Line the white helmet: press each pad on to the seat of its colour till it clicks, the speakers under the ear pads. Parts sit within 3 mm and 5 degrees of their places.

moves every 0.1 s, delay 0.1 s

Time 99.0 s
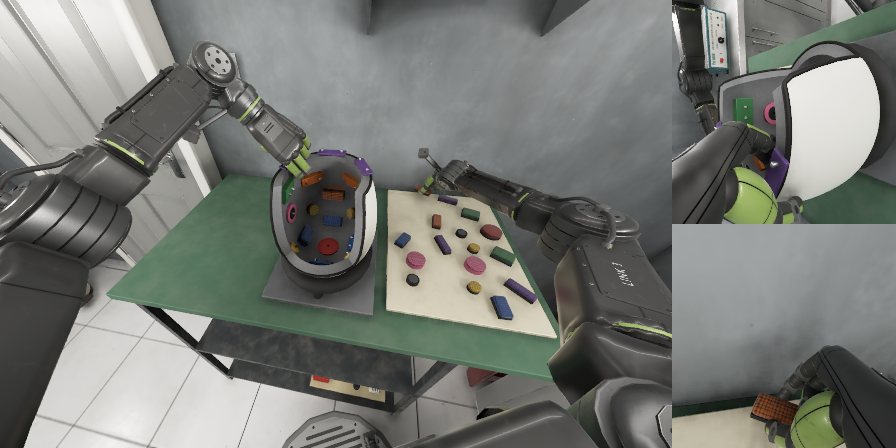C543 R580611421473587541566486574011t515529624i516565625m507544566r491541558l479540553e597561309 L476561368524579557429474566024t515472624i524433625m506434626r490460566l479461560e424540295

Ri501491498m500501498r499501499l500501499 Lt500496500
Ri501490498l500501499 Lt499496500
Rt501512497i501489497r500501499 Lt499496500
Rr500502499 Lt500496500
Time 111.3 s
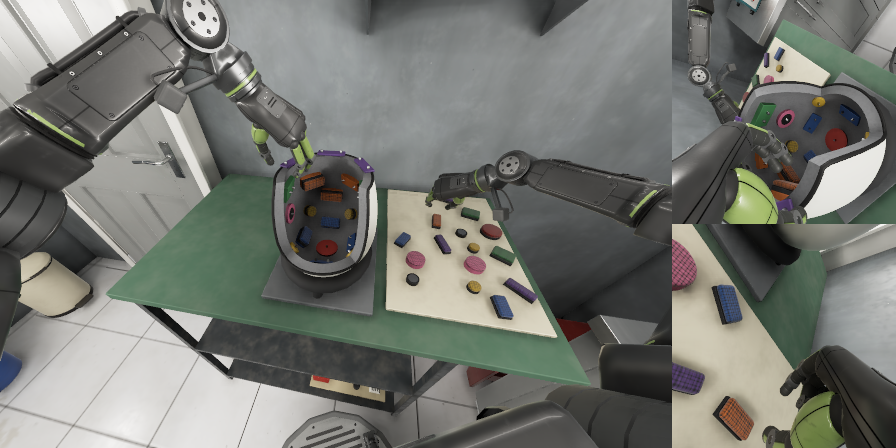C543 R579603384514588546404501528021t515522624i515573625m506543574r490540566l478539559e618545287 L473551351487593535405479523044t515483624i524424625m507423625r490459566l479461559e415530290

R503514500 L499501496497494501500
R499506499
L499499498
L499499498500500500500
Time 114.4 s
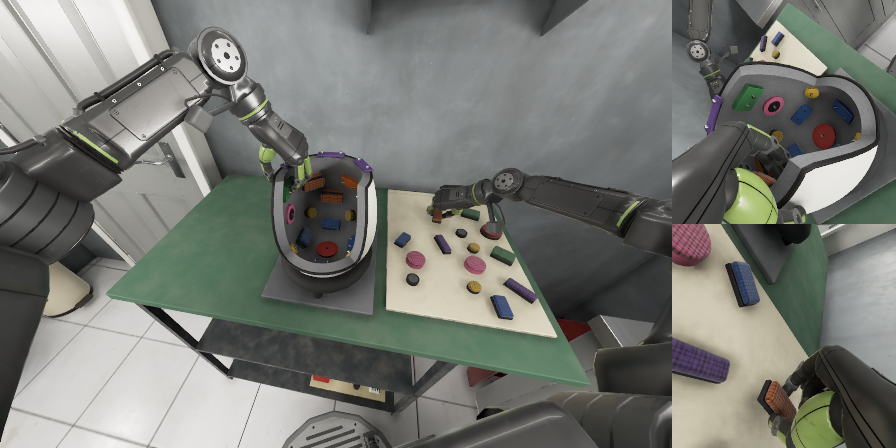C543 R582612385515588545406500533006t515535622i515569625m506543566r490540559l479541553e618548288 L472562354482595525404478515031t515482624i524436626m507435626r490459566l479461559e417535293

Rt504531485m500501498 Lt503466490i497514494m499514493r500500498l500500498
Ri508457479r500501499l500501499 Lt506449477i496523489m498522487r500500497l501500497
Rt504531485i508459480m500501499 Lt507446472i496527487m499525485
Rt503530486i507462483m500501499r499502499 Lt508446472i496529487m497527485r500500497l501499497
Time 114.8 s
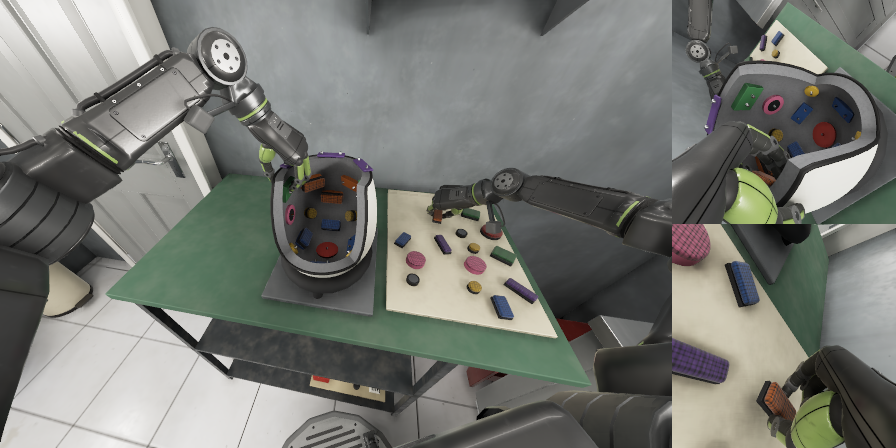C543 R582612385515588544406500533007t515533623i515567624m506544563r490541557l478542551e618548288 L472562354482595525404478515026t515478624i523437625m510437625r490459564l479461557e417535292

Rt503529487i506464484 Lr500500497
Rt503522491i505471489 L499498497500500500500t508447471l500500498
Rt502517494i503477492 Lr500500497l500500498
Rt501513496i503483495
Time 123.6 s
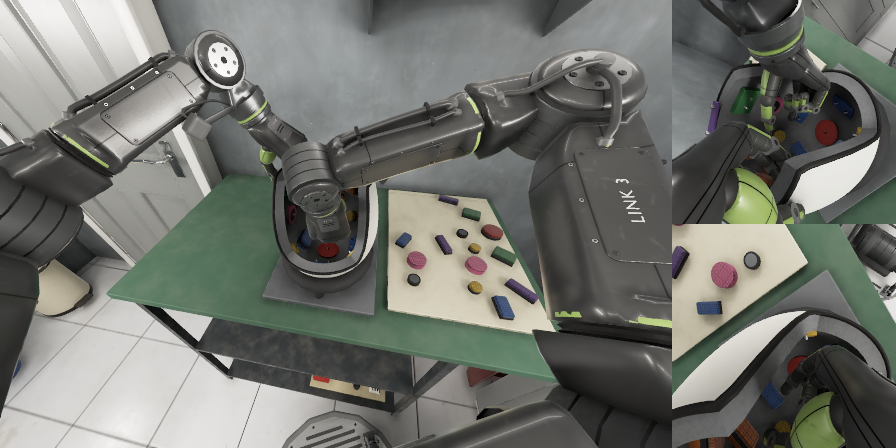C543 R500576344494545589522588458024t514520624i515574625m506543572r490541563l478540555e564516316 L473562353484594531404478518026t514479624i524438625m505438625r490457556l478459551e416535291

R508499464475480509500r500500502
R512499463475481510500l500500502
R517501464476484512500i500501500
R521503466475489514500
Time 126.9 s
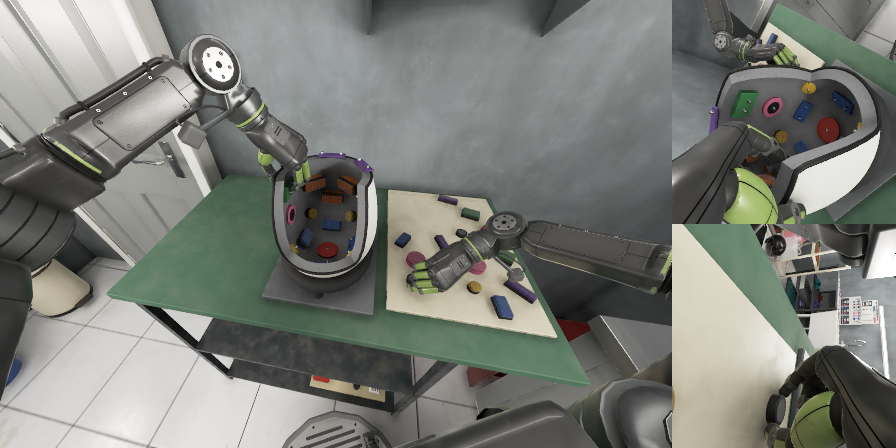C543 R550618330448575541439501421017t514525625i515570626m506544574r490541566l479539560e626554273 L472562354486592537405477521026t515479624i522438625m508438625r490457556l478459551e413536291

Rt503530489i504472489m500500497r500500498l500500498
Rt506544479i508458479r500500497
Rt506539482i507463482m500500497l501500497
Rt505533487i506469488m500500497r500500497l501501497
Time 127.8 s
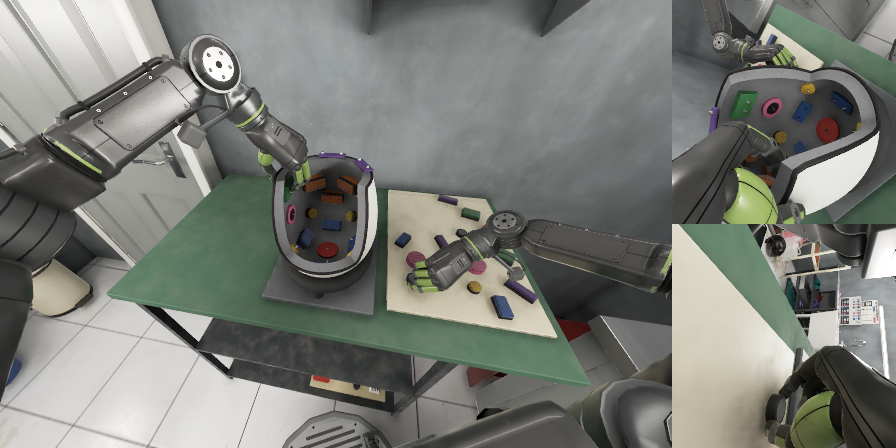C543 R550617330448575540439501421014t515527624i515568625m507544568r490540560l479539555e626554273 L473562354486592537405477522026t515479624i521438625m508438625r490457556l478459551e413536291

R500489499t500507498i501493498m500501498
Rt501512497i502489497l500501499
Rt501518495i502483496m500501499r499501499l500501499
Rt502520494i503481495m500500499
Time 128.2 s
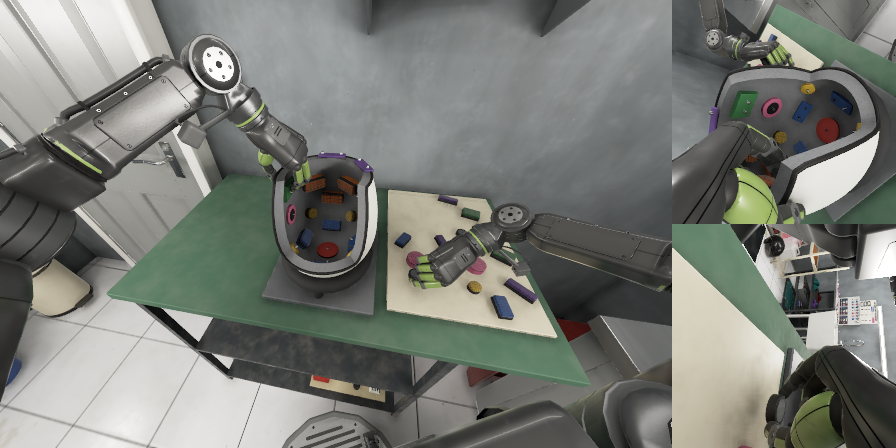C543 R550613330448575540439501421015t515526624i515568625m507545565r490541557l479540553e627553272 L473562354486592537405477522026t515479624i521438625m508438625r490457556l478459551e413536291

Rt502521494i503480494r500501499l500501499
Rt502520494m500500499r500501499
R498494498500499499500t502518495i502482495
R497486496499498498500i501483495 L502501498501502499500
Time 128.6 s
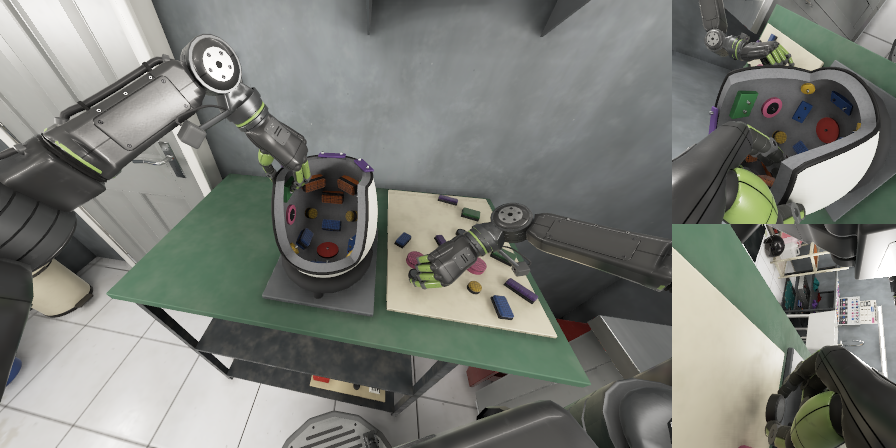C543 R550613330448575540439501421014t515527624i516568625m507545564r490542556l478542551e626553272 L473562354486592537405477522026t515479624i521438625m508438625r490457556l478459551e413536291

R491481493497497494500t501517495m500500499 L502501497502503499500
R483481488494496488500
R475480485492496481500t501516496i502484496e487491530 L502502498502502500500e500502501
R470478484491497476500 L502501498502502500500e499503500
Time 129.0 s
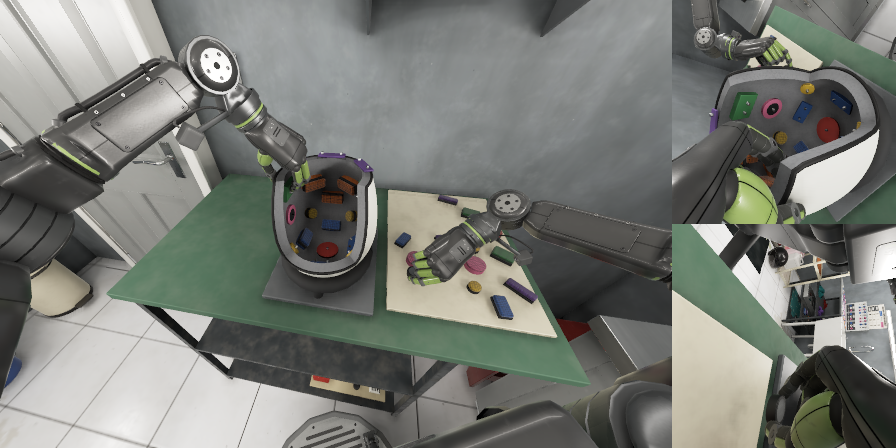C543 R546606327455582534443503418014t515527624i515568625m507545563r490543556l478542551e625553275 L472562354487591539405477523026t515479624i521438625m508438625r490457556l478459551e412537291

R467476483491499474500t501515496i502485496 L502501498502502499500t505445470e499502500
R465476482493502474500i502486496
R465475484496504475500t501513497i502487497e457471547
R466476486498505477500
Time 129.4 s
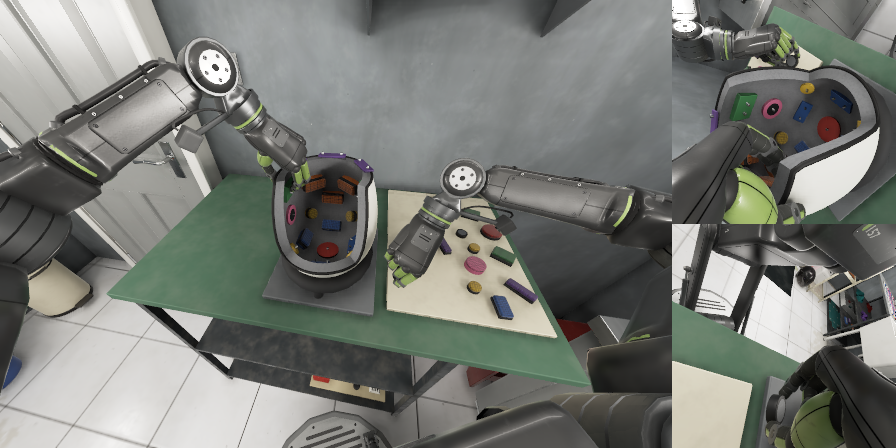C543 R534597320489597523447514416014t515527624i515568625m507545562r490543556l478542551e614546295 L473562354488591540406477524026t515479624i521438625m508438625r490457556l478459551e412537291

R468477488501505480500t501512497i502488497
R468478490503505483500 L503501498
R466478493507506483500i502489497
R463478497512506482500e437462517
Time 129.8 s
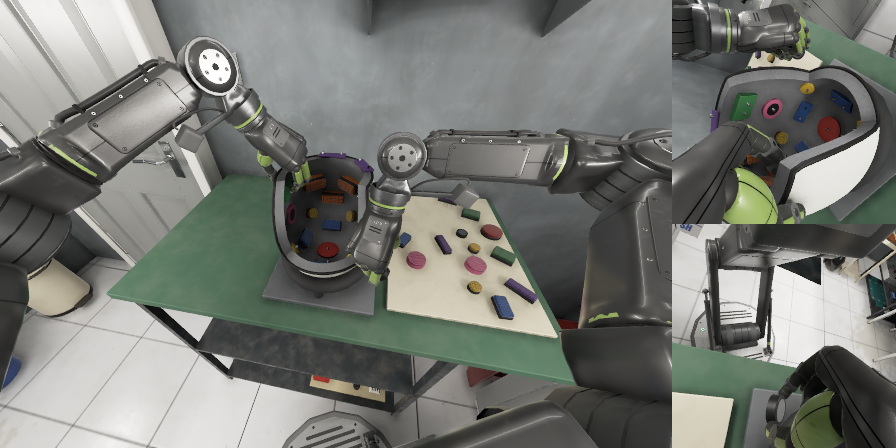C543 R520587315522595523448531421015t514527624i515568625m507545562r490543556l478542551e593532311 L473562354488591540405477523026t515479624i521438625m508438625r490457556l478459551e412537291

R464480505517505482500t502514496i502486496e434461509
R470486514522504483500t502519495i502482495e438467501
R479494522525503484500t502524492i503477492e444475497
R487500528526502483500t503528490i504473490
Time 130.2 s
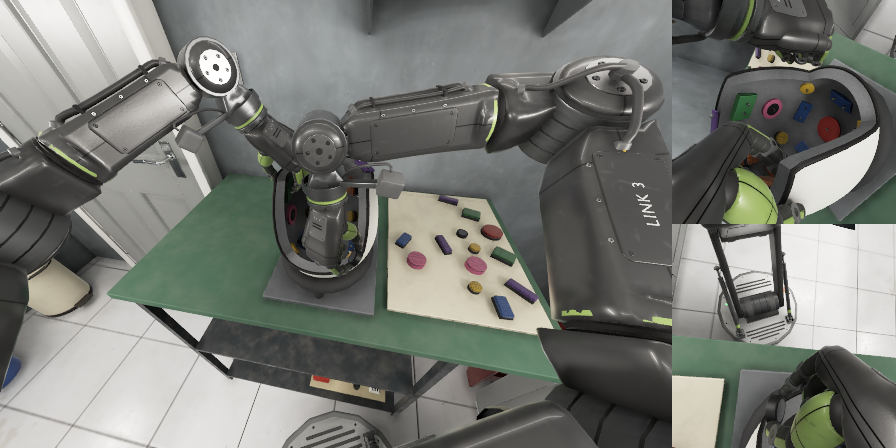C543 R507579318548577542455563437014t515527624i515568625m507545562r490543556l478542551e566516315 L473562353488591541405477524026t515479624i521437625m508438625r490457556l478459551e412537290

R494505531526502483500t503530489i505471489
R500508532525503482500i505470489
R505510530522505482500t503529489i504471489
R508512528520505483500t505528489e462508497
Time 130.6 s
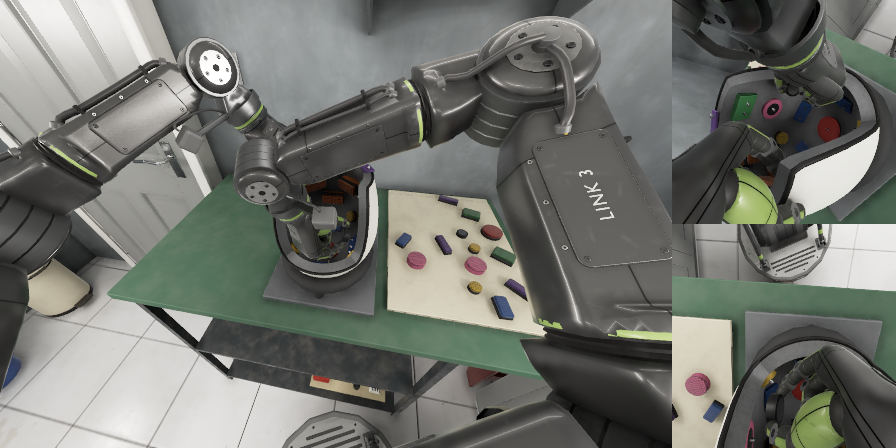C543 R503579333567540562474591469013t513528624i522567625m507545562r490543556l478542551e544511313 L473562353488591541405477523026t515479624i521437625m508438625r490457556l478459551e412537290

R509513525517505484500t511532487i495469486e466512498 Lt504445470m497524487
R509512521515504486500t513532487i499469486e474518502
R509510516511503490500t513529489i500472488e485520506
R510506509507502494500t511526491i501476491e496516507
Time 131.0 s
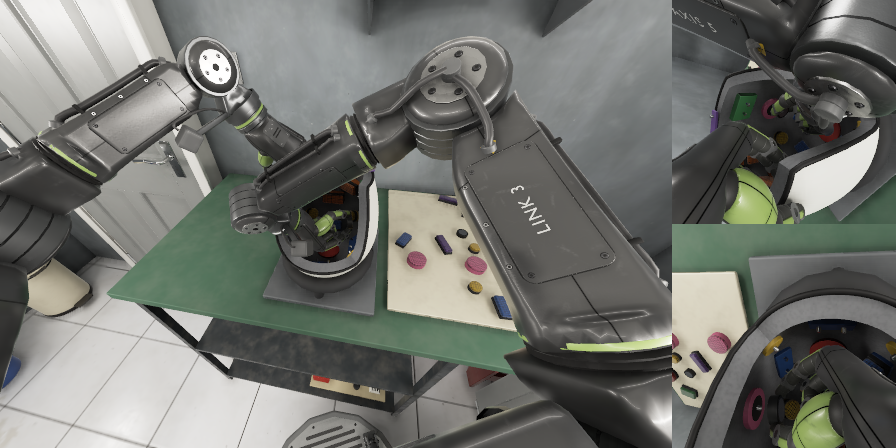C543 R507583344578505562496600497013t511528624i518567625m507545562r490543556l478542551e530516313 L473562353488591541405477524026t514479624i521437625m506438625r490457556l478459551e412537290

R508503503503501497500t504519494i502484495m500501499r500501499l500500499e501509505
R505501500501500499500t498510497i501493498m500501498r500501498l500501498
Rt495505499i500497500m500501500r500501499l500500499
Rt495504499m500499502r500499501l501499501
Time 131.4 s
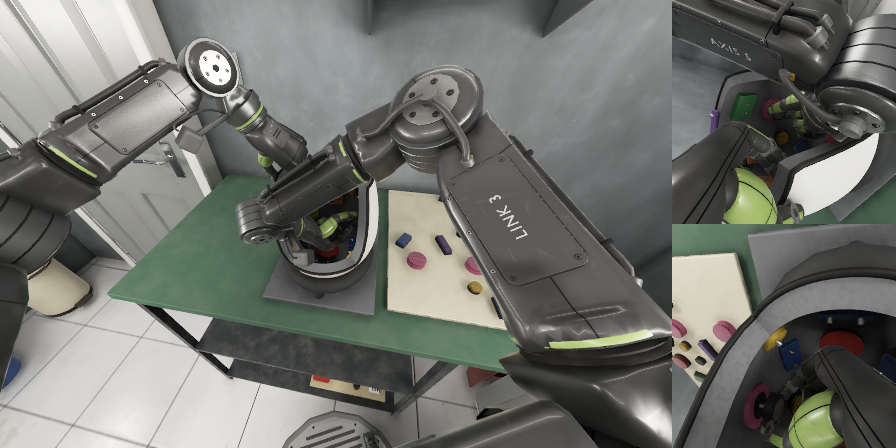C543 R509585347580496560502600503014t521527624i515568625m507546562r490543555l478542550e529520315 L473563353489591541405477524026t514479624i520437625m506438626r490457556l478459551e412537290

Rt497507498i502491498m500499503r500499502l501499502
Rt499510498i502488497
Ri502489497
R504500500t501513497i502487497m500500499r500501499
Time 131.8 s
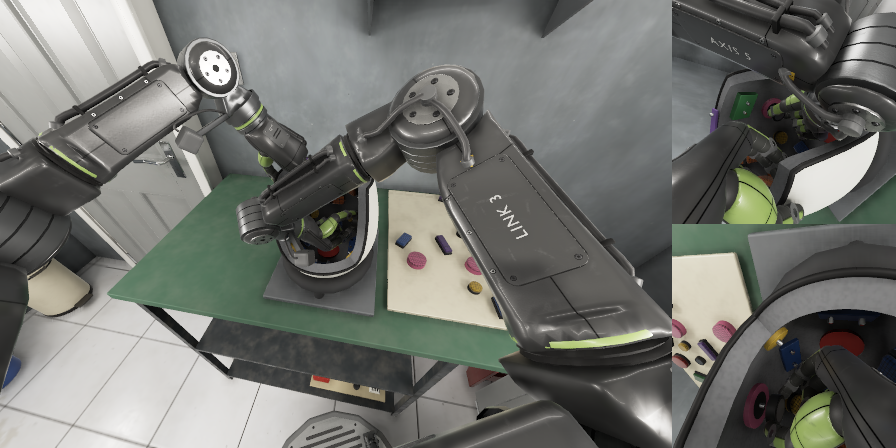C543 R509585347580496560502600503015t516527624i515568625m507545564r490542557l478541552e529520315 L473563353489591541405478524026t513479624i520437625m506438626r490457556l478459551e412537290

Rt501515496i502486496l500500499
R503500500i502487497
Rt501514497
hold
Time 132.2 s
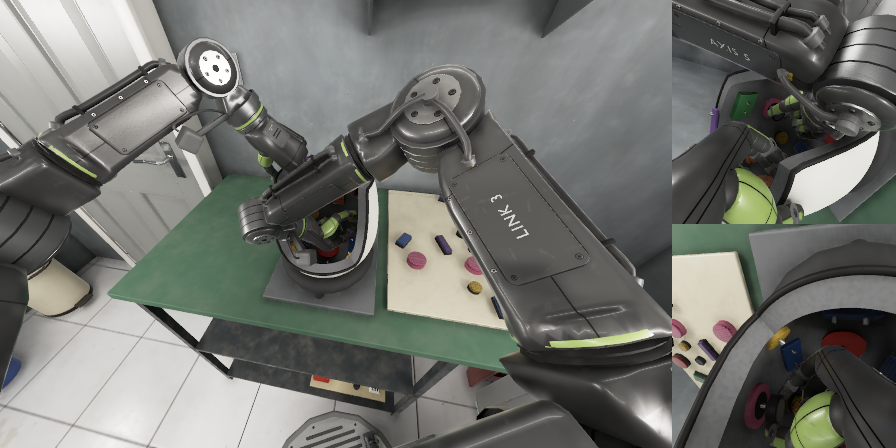C543 R510585347580496560502600503014t516527624i515568625m507545563r490543556l478541551e530520315 L473562353489591541405478524026t513479624i520437625m506438626r490457556l478459551e412537290

hold
R503499499501500500500t500512497
R505500498502500500500t500511497i501488497 Lt504445470m499523487
R506500498i501489497
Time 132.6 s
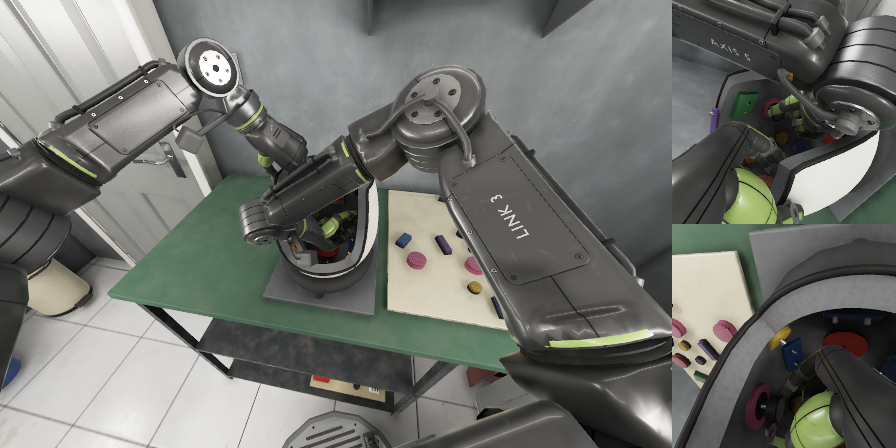C543 R510585347580496560502600504014t515527624i516568625m507545563r490543556l478541551e530520315 L473562353489591541405478524026t513479624i520437625m506438626r490457556l478459551e412537290

R506499499501500501500t500510498
R505499499i501490498 Lm498525486
R505499498i501489498
R505499498
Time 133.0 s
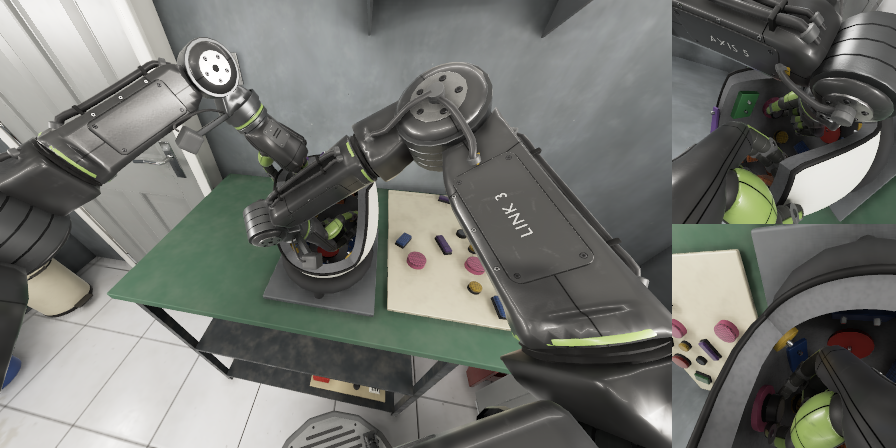C543 R512585347580495560502600506015t515526625i515568625m507545563r490543556l478541551e531519315 L473562353489591541405478523026t512478624i521437625m505438626r490457556l478459551e412537290

R505499499 Lm501523488
R504499500t501509498i502491498
Rt501508498i502492498
Lm504521489
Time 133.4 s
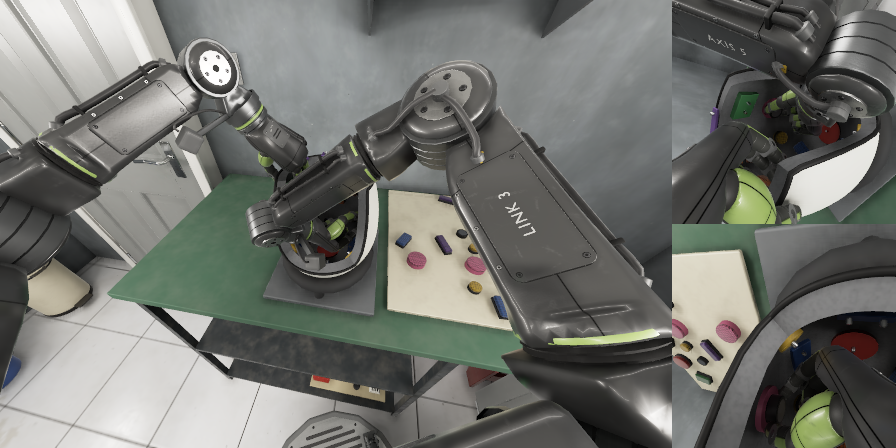C543 R513585347580495560501600506015t514527625i515568626m507545563r490543556l478541551e532519316 L473562353489591541405478524026t510478624i520437625m501438626r490457556l478459551e412537291

Rt501509498i501491498
Rt501512497i501488497 Lm502523488
R503499499t500506499i500495499 Lt506446470m496527485
Rt500499500i500501500
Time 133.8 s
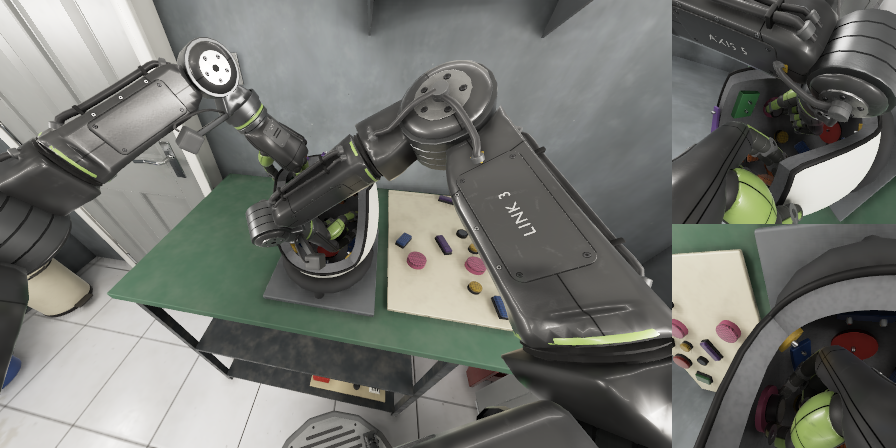C543 R513585347580495560501600506015t514527624i515568625m507545563r490543556l478541551e532519315 L473562353489591541405478523026t512478624i521437625m506437626r490457556l478459551e412537290

Rt500497500i500503500 Li499527488m500524487
Rt501495500i501504500
Rt501493500i501506500m500499503r500498502l500499502
Rt500495500i500503500m500499507r500499504l500499503 Li497525489
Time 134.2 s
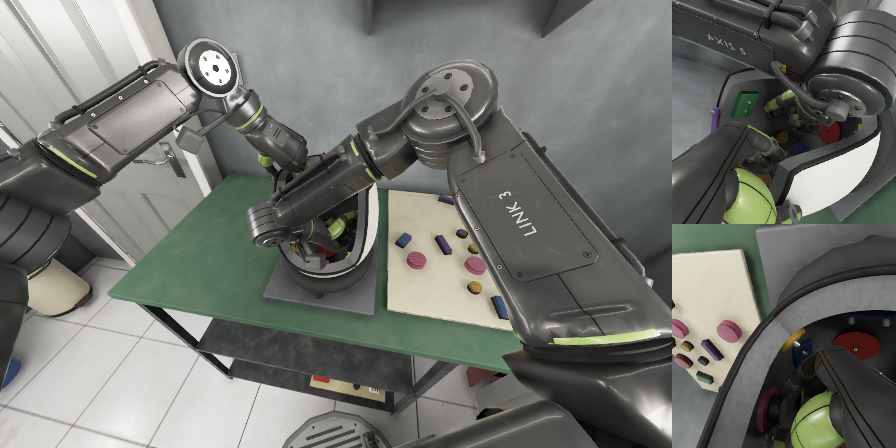C543 R513585347580495560502600506020t515523624i515572625m507545563r490543556l478541551e532519315 L473562353489591541405478523026t511478624i523437625m504437626r490457556l478459551e412537290

Rt500497500m500498507r500498507l501498506
Rm500500506l501500504 Li496524490m502523488
R499499499m499500505r500500504l500500502 Li494522491
R496499500r500500502l500500502 Lt508445470i493520492m502522489
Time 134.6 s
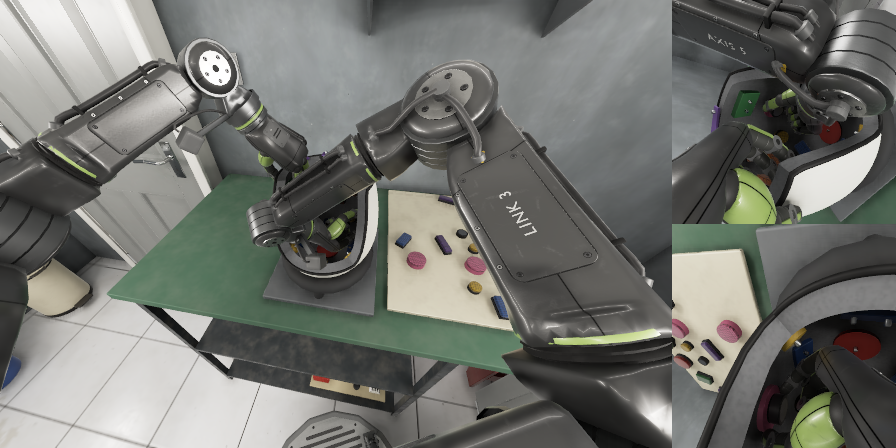C543 R513585347580495560502600506025t515519624i515574625m507543571r490541563l479540556e532519315 L473562353489591541405478523026t511479624i529438625m501438625r490457556l478459551e412537290

R494499500r500500502 Lm505520490
R493498500 Li492522490m503522488
R495498500r500500502l500500502 Lt509445470m495527484
R499498499r500499501 Li494524490m497526485
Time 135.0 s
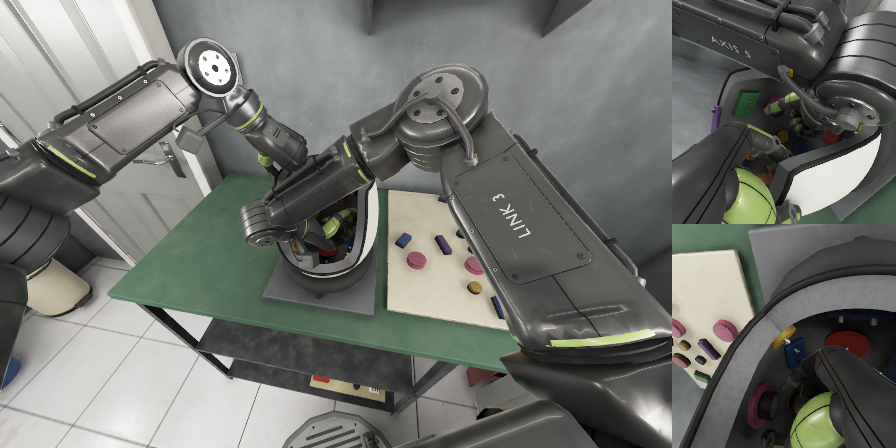C543 R510585347580495560502600506025t515519624i515574625m506543574r490541565l478540558e530520315 L473562353489591541405478523026t509478623i524437626m504437626r490457556l478459551e412537290

Li497526488m503523488
Rt500502500i500499500l501500501 L503501499500501501500t512446470m501524487
Rt500512500i500488500 Li494524489m502523488
Rt500512500 Li497527488m505521489
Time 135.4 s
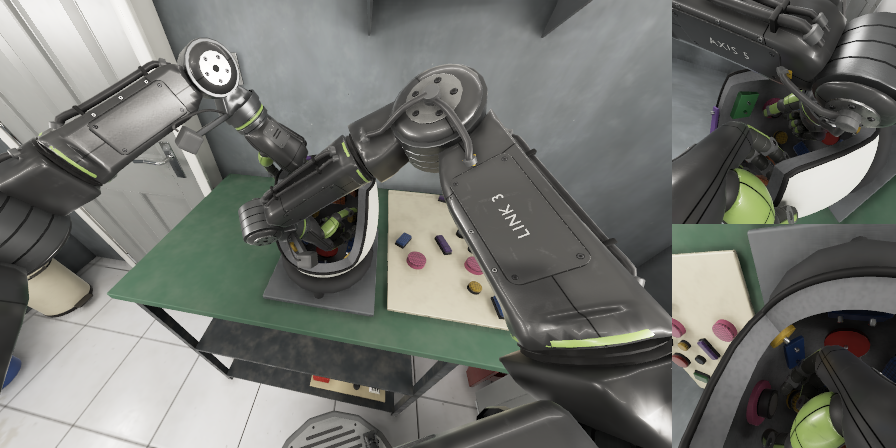C543 R510584347580495560502600506024t515520624i515574625m506543574r490540566l479540560e530520315 L473562353489591541406477524026t506478623i521437625m501437626r490457556l478459551e412537291

Rt500512500i500487500 Lt514446470m502524487
Rt500503500i500498500 L502502499t513446470m499526486
Rt502514496i503485495m500500499r500500499l500500498 Lt512446470i493524489m496527484
Rt504530486i506468484m500500497r500500497
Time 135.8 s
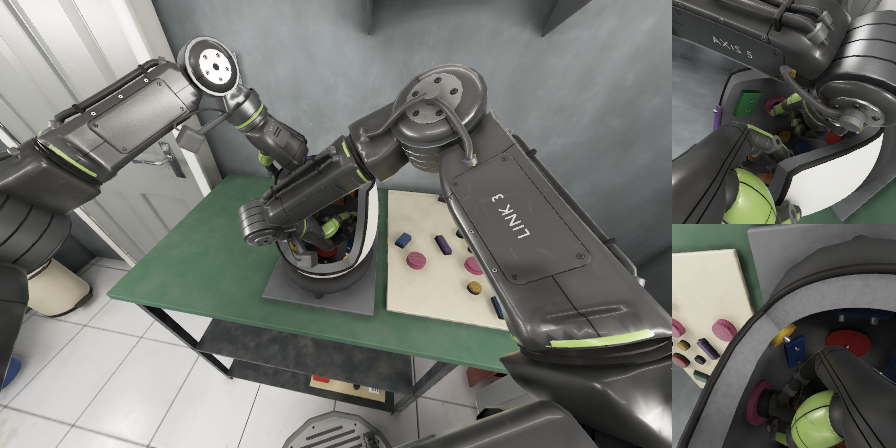C543 R510585347580495560501600506006t515532625i515563626m506543574r490540566l479540560e530520315 L473562353489590541405477523026t510478623i527438625m506437626r490457556l478459551e412537290

Rt507544472i511454469l500500497 Li495526488m500525486
Rt506535474i511455466m500500497r500500497 Li503529486m501524487
Rt504523483i509462472m501500497r500500497l501501498
Rt502515489i507468479m500500497r500500497l501501498 Li496526489m501523488
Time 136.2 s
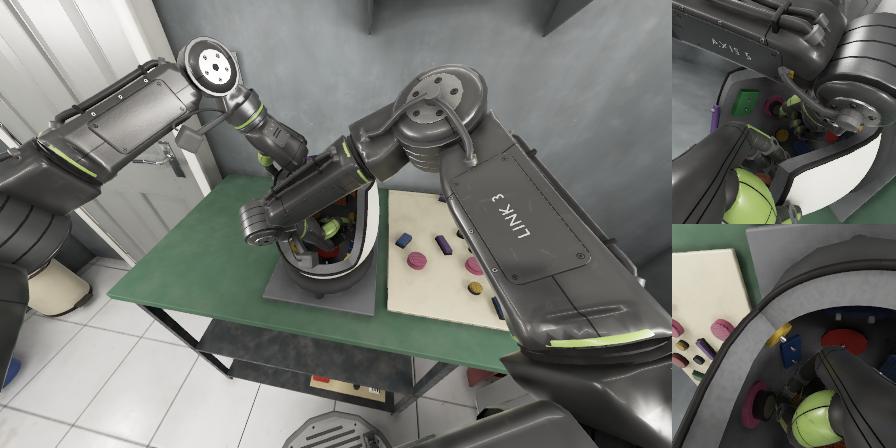C543 R510585347579496561501600505000t517552616i516557623m506543570r490540562l479540557e530520314 L473562353489591541406478525026t511479624i523438625m503438625r490457556l478459551e412537290

Rt498481507i499506502m500500504r500500504l500499503
Rt498483506i499504502m500500503r500501503l500499502 Li496524490
Ri499505502m500500501r499501501l500500501 Lt510444469i493522490m498525486
Rt500505498i502491497l500501498
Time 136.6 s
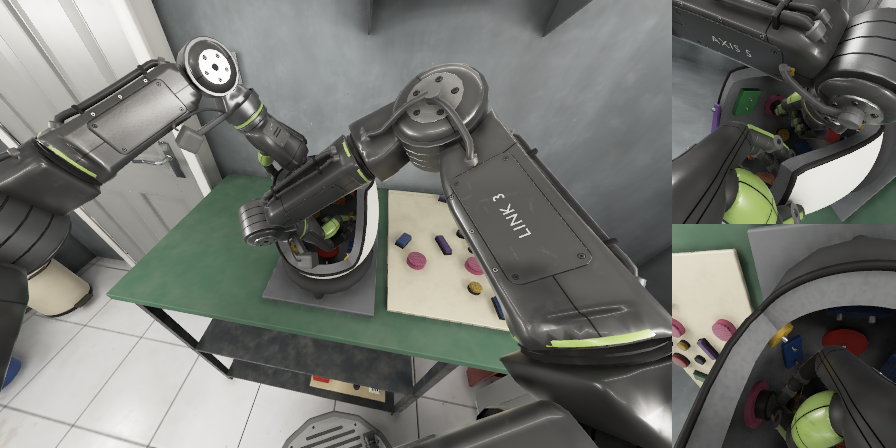C543 R510585347580495560501600506000t516539621i516561625m506543572r491540564l479539558e530519314 L473562353489590541405478524026t514479624i530438625m508438625r490457556l478459551e412537290

Rt504529486i507471485m500500497r500500497
Rt507544471i511457468m500500497r500500497l500500498 Li491523490m499523487
Rt506534475i511459468m500500497l500500498
Rt504523484i509466477m500500497r500500497l501501498
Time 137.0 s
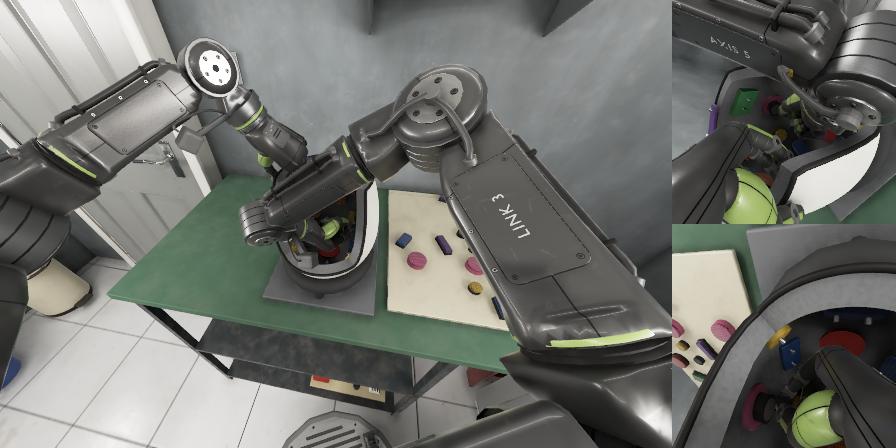C543 R510585347580496561501600505000t517552616i516557623m506543568r490541561l479540556e530520314 L473563353489591541406477524026t513479624i525437625m505438625r490457556l478459551e412537290

Rt503515490i507471484m500500497l501501498 Lt512444468i497527488m500523488
Rt501507494i505477490m500500497r500501497l500501498
Rt500500498i503485495m500500497r500501497l500500498
Rt500493501i502493499m500500497l500500498 Lt511445469m497525486
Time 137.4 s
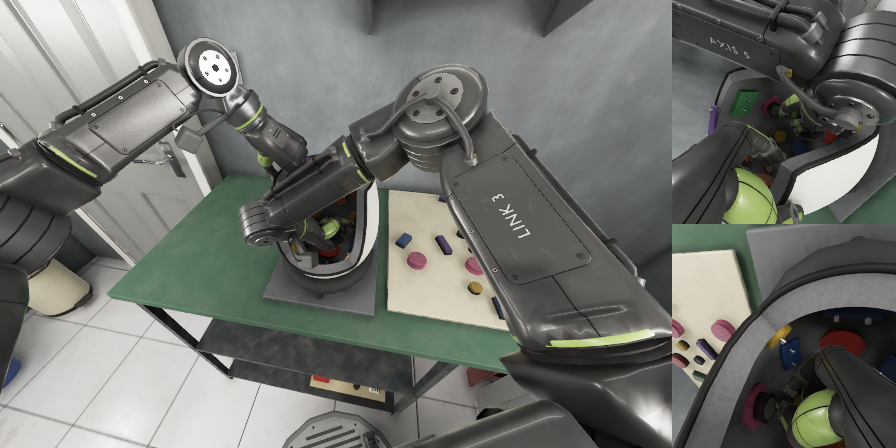C543 R510585347579496561501600505000t517552616i516558623m507544565r490541558l478541553e530520315 L473563353489591541406478525026t513479624i521438625m508438625r490457556l478459551e412537290

Rt499486504i500502502m500500497r500501497l500501498
Rt498484505i499506503m500501498l500501498
Rt499498501i501493498m500501501r499501501l500500501
Rt503524489i506472485m500501503r500500503
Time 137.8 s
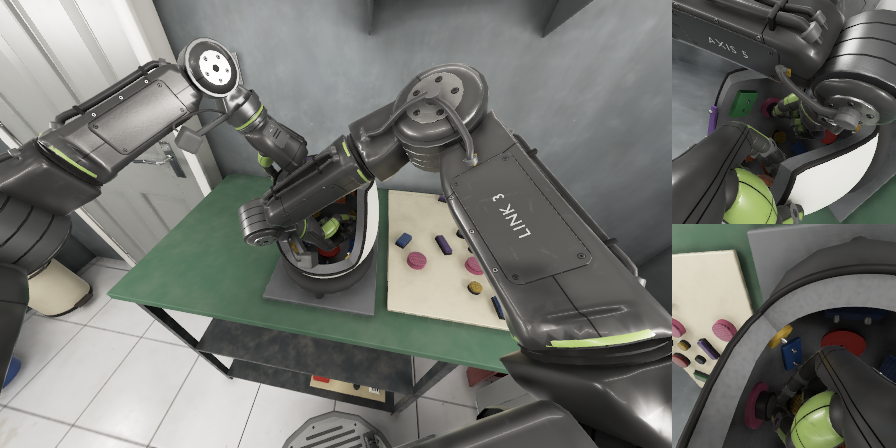C543 R510584347580495560502600506000t516538620i516562626m507544562r490542555l478542550e530520315 L473563353489591541406477525026t513479624i520438625m507438625r490457556l478459551e412537290

Rt507542473i510458467r500500502
Ri509467472m500500501r500501500l501500500
Rt505526482i508472480m500500497r500501498l500501498
Rt504517489i506477487r500501498
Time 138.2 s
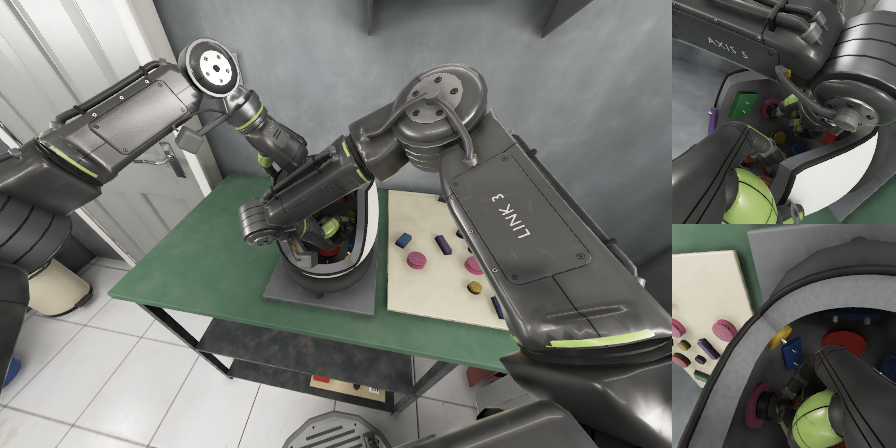C543 R510584347580495560502600506000t516550616i517555622m507545564r490542557l478542552e530520315 L473563353489591541406477525026t514479624i520438625m507438625r490457556l478459551e412537291

Rt503509494i505484493r500501498
Rt502502497i503491497m500501497r499501498l500501498
Rt500494501i499498501r499501498 Lt509444468m498524486
Rt499485505i491512506m500501497r499501498l500501498
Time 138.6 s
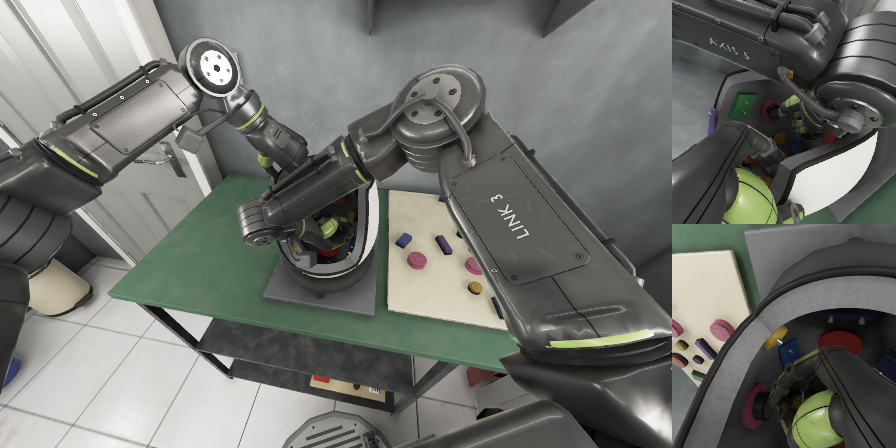C543 R510585347580495560502600506000t515550615i524551621m507545560r490544554l478543550e530520315 L473563353489591541406477525026t514479624i520438625m507438625r490457556l478459551e413537290

Rt500483506i494514506m500500501r500501500l500499500
Ri497512504m500499504r500499503l501498503
Rt502516493i503484491m500499507r500498505l502498504
Rt506539479i508460473
